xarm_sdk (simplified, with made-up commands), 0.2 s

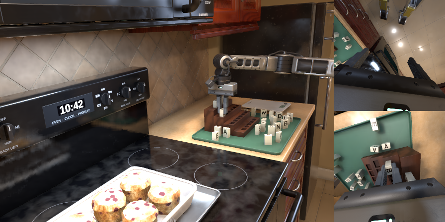R 504 -464 101, 0 1 -100, 66 -75 0, 15. L 280 -11 276, 0 0 -100, 0 100 0, 110. Camera 1006 612 470, -22 -93 -29, -97 25 -6
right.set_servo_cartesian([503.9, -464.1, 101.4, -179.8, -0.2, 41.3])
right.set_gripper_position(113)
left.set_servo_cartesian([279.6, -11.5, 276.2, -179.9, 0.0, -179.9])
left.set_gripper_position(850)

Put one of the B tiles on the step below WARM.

right.set_servo_cartesian([503.6, -464.1, 100.3, -179.8, -0.2, 41.3])
right.set_gripper_position(198)
left.set_servo_cartesian([279.7, -11.4, 276.2, -179.9, 0.0, -179.8])
